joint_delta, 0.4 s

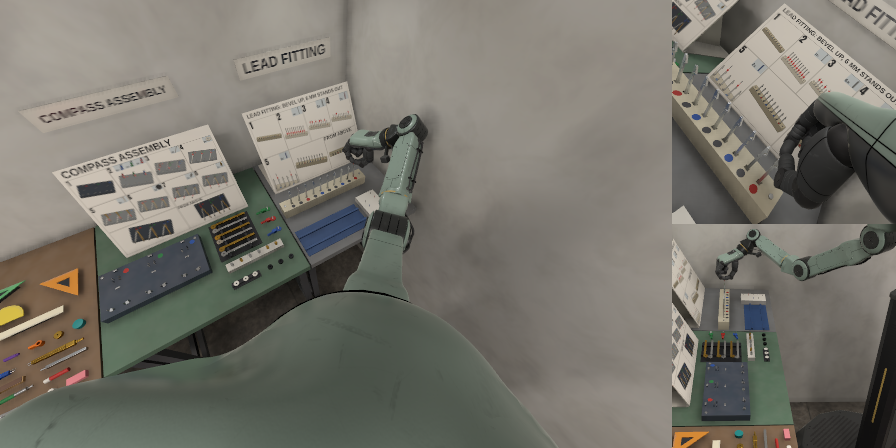R joints 4 50 55 48 -88 -66, 791 125 905, 6 23 -97, 36 90 23, 0, tips 21 49 128, 25 62 129, 8 52 83, -13 49 74. Torso joints 564. Base. Head 14 56. Camera 96 17 1532, 54 14 -83, 25 -97 0

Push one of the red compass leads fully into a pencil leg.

R499500481499511488500t503506498i501495499m500500501r500500501 B500500500
